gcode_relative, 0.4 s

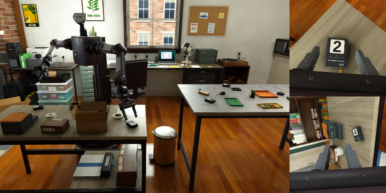R 467 -165 233, 67 59 -44, -33 -30 -90, 30. L 242 830 66, 12 56 -82, 98 -20 1, 74. Base. Camera 1158 1778 710, -70 -63 -34, -67 74 1

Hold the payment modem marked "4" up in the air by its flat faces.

T2 G91 G1 X-4.7 Y-42.3 Z90.6 A-5.9 B-4.8 C-0.7 S74.2
